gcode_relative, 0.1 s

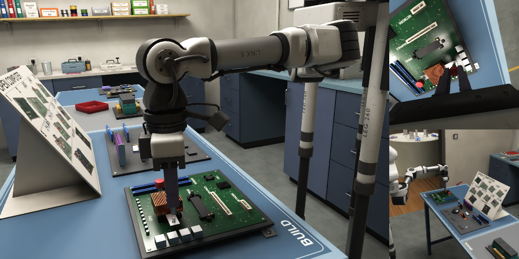R 749 402 79, -1 0 -100, 14 99 0, 17. Base. Camera 805 848 335, -21 -93 -30, -97 23 -5

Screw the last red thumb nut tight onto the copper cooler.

G91 G1 X0.4 Y0.3 Z-0.9 A0.0 B0.0 C0.0 S0.3
